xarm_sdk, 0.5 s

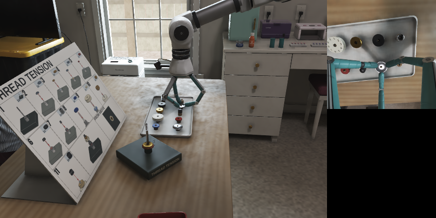R 565 -358 -6, 0 -1 -100, -42 -91 0, 24, tips 0 -18 165, 16 9 167, -17 9 167. Base. Camera 300 582 494, 30 -84 -45, -95 -32 -3
arm.set_servo_cartesian([565.4, -357.7, -5.7, 179.7, -0.2, -24.7])
arm.set_gripper_position(118)
arm.move_thumb(0.0, -17.8, 165.5)
arm.move_index(16.5, 9.4, 166.7)
arm.move_middle(-16.5, 9.1, 166.5)
base.move(0.0, 0.0, 0.0)

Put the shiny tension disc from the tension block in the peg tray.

arm.set_servo_cartesian([565.3, -357.7, -5.7, 179.7, -0.2, -24.7])
arm.set_gripper_position(139)
arm.move_thumb(0.0, -21.0, 165.5)
arm.move_index(18.7, 10.4, 167.1)
arm.move_middle(-18.6, 10.3, 166.8)
